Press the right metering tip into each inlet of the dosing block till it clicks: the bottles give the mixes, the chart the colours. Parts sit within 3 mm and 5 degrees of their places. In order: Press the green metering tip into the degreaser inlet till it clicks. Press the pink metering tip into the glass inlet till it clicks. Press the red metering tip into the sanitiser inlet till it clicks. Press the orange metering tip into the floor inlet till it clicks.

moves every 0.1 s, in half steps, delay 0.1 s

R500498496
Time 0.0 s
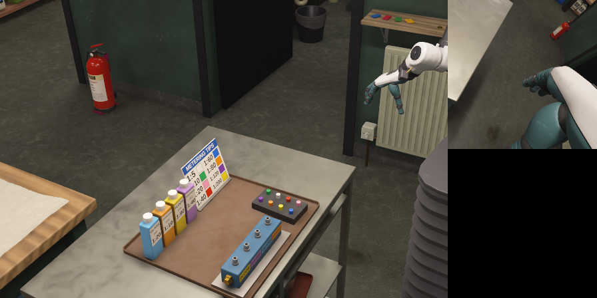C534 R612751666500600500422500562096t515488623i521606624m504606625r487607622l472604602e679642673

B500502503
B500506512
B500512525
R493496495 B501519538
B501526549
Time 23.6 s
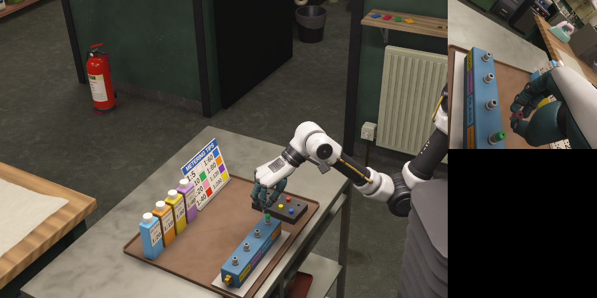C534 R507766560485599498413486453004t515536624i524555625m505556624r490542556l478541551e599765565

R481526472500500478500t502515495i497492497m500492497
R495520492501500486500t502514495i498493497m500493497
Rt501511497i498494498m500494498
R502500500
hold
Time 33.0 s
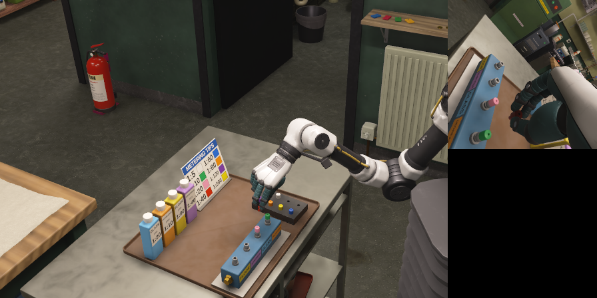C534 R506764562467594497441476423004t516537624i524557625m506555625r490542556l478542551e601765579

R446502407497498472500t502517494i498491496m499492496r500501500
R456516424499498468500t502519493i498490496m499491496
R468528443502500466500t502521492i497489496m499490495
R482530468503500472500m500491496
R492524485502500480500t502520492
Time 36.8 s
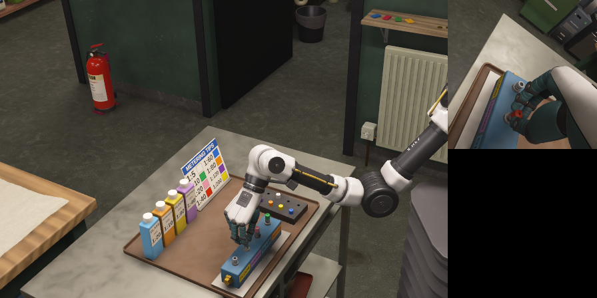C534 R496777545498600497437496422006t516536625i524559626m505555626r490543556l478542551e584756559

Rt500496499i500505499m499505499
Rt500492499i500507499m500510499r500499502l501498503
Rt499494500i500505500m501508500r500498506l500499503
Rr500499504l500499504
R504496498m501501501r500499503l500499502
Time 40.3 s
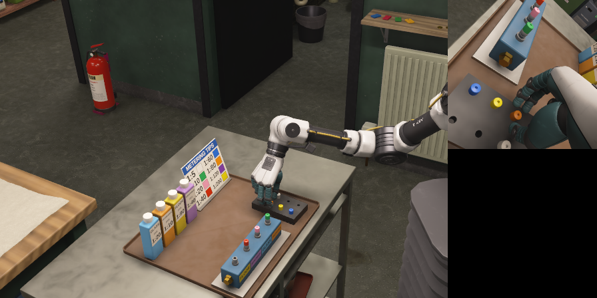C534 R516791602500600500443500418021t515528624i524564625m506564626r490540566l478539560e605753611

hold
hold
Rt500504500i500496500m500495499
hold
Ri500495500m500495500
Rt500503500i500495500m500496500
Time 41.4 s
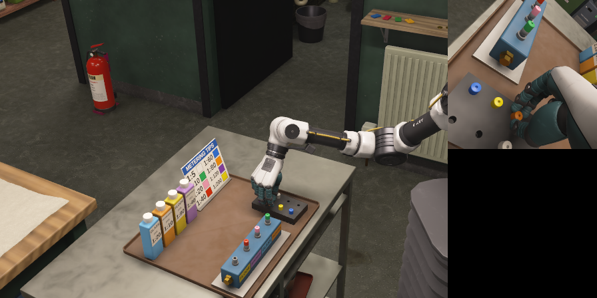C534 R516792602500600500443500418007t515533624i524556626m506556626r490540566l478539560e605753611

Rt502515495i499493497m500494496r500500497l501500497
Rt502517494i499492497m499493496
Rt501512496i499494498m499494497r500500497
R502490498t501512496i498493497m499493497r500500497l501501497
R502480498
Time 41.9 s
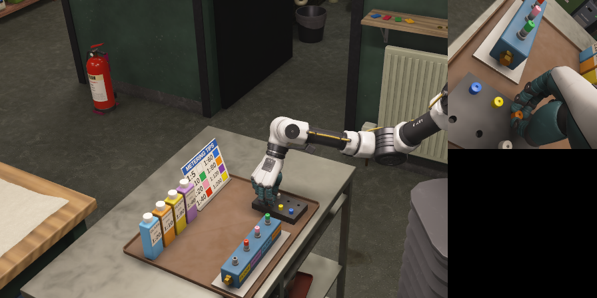C534 R516791602500600500443500418004t515536624i524555625m506556625r490540562l479539556e605753611

R501462494507500507500r500500497
R500444484514500519500i498493498r500501497l500500498
R494432464519500528500
R485428439519500530500r500501498l500500498
R475434414517500530500t501514495r500501498l500501498
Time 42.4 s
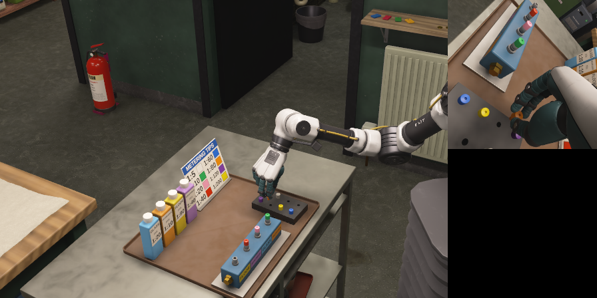C534 R514779596484598511443500418004t515536624i524555626m506555625r490541558l479540553e608756610

R467444401511500527500i498492497
R463456395507498523500r499501499
R461466396502498518500r499501499l500501499
R460472394497498512500
R460476394493498507500
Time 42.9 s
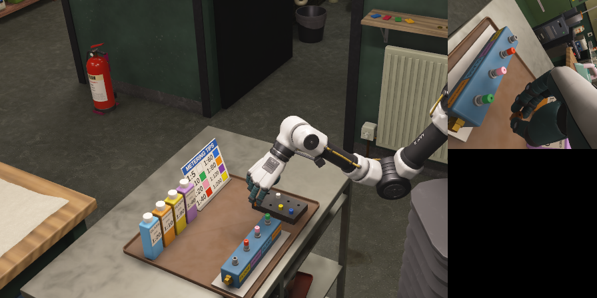C534 R504768571466593515444493417004t515536624i523555626m506555625r490542556l478541551e599764579

R460480394490498499500
R458484394487498491500
R456490394486498483500
R456496394486498477500
R460502404487498473500
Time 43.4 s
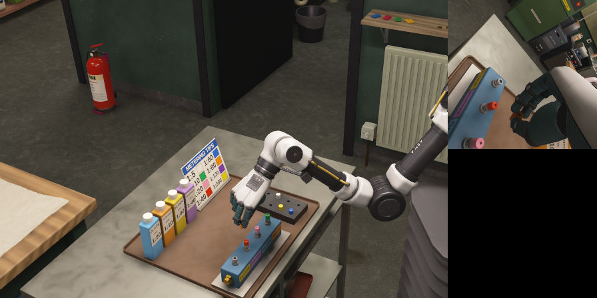C534 R493766542478597503445490417004t515536624i523555626m506555625r490542556l478541551e586756555

R465510419489500469500t500516494i499491496m500492496r500501500
R476516442491500471500t501518494i498490496m500491496
R486520467493500477500
R495516487495500487500
R500506496497500494500
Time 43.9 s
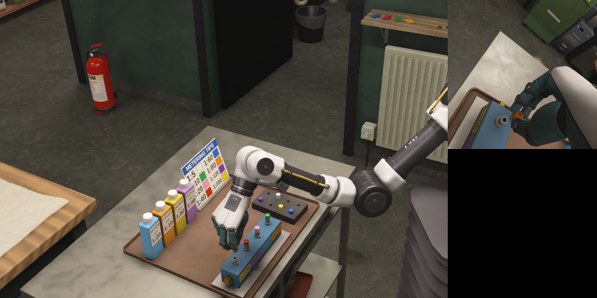C534 R488771532498600497443496418004t514536624i523555625m506556625r490543556l478541551e576746550

hold
hold
hold
R504506498t502519493m500490495
R504512498t502520492i498489496
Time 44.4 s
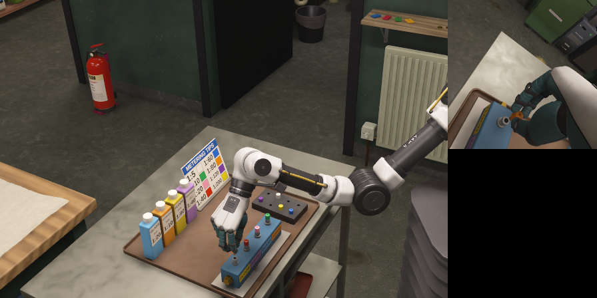C534 R489772531498600497443496418004t515536624i523555625m506556625r490543556l478541551e576747550

R504514498m499489495
R502512498
R502514500
R502518500
R502522498
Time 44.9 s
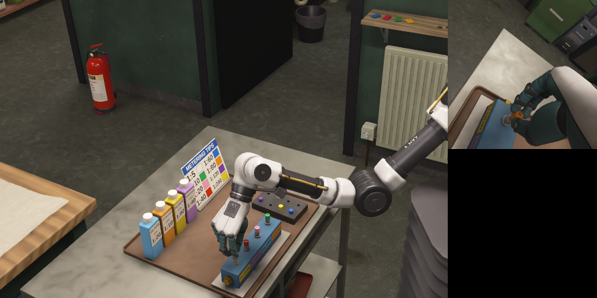C534 R488775532497600496444496418003t514537624i524555626m505555625r490543556l478541551e577748551

R504532498
R502536498
R504544500
R504544500
hold
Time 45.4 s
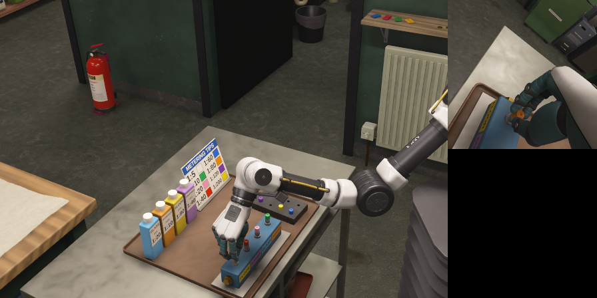C534 R488778532496600496443494418002t514537623i524554625m505554625r490543556l478541551e578748551

R502528498
R502522498
R502520498
hold
hold
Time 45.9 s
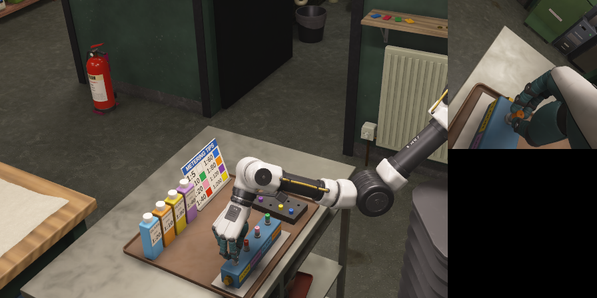C534 R488778532496600496443495418002t514537623i524554625m505554625r490543556l478541551e578748551

R502508498
R502496498
R502496498
R502496498
hold
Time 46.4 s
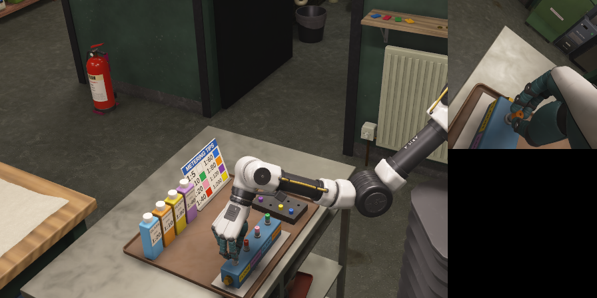C534 R488778532498600497443496418003t514537623i524555626m505555625r490543556l478541551e578748551

hold
Rt502510497i499495498m500495498
Rt500499500i500499500m500499500
Rt500498500i500502500m500502500
Rt500496500i500504500m500504500
Rt500493500i500511500m500509499r500499502l500499501
Rt501492500i500511499m501510499r500498504l501497503
Rt501496501i499507500m501507500r500499503l501498505
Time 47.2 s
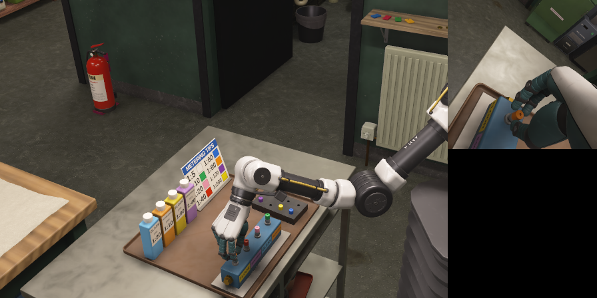C534 R488778532498600497443496418019t514530624i525564626m505563625r490542558l478540552e578748551

Ri499501500m501502501r500499506
R504490498
R504480498m500499500r500499505l500501503
R504460500495500507500r500500502l500500504
R508438501484500518500r500500502l500500502
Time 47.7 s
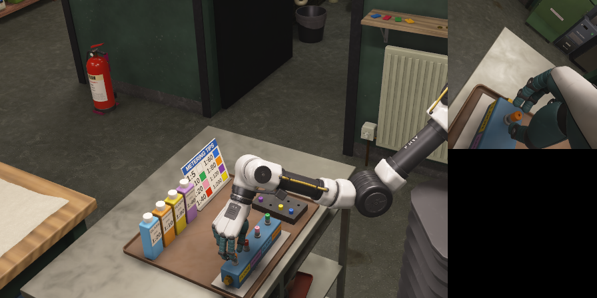C534 R489773531495600494444492418021t515528625i524565626m506565625r490540565l478539559e578748551

R515426504476500525500l500500501
R519424506473500529500l501500501
R517434506473500529500
R513452505473500529500
R508472501478500522500
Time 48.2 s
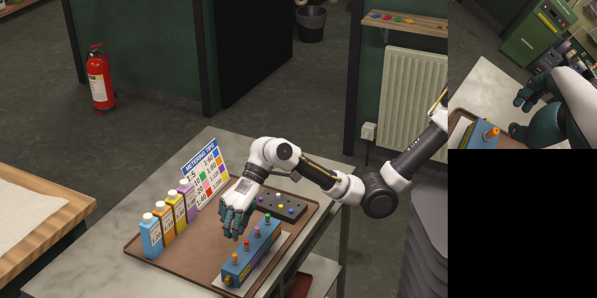C534 R491758532473593474449463422021t515528625i524565626m506565625r490540566l479539560e585756558

R504488500487500511500
R502494498
hold
hold
hold
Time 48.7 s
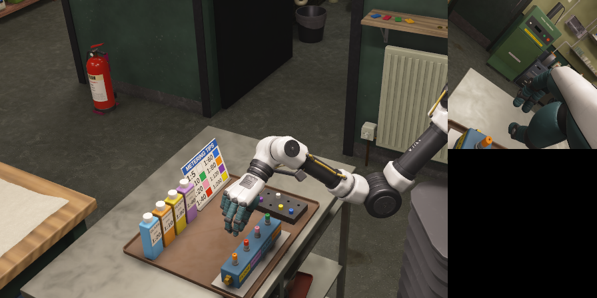C534 R491756532469590469451457425021t515528625i524565626m506565625r490540566l479539560e587758561

hold
hold
hold
hold
hold
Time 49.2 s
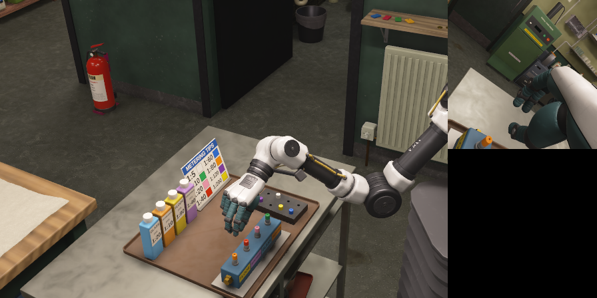C534 R491756532469590469451457425021t515528625i524565626m506565625r490540566l479539560e587758561

hold
hold
hold
hold
hold
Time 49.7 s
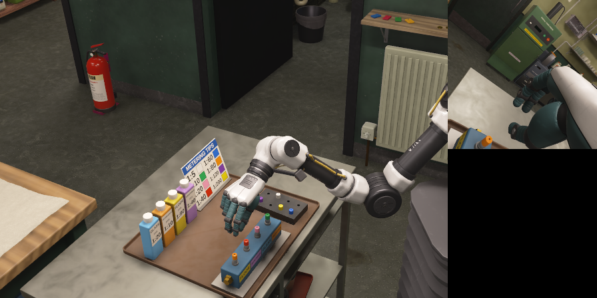C534 R491756532469590469451457425021t515528625i524565626m506565625r490540566l479539560e587758561

done
